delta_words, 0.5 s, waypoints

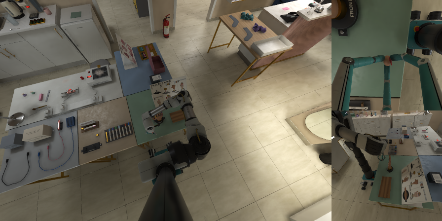R -144 1171 257, 0 100 0, -16 0 -99, 13, tips 0 -11 198, 12 8 199, -11 8 199. Base. Camera 1234, 0 92 40, 100 0 0

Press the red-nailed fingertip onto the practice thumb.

R left 39 up 112 away 75 cw 14 close 13t500514495i480488491m520488491 B500500500
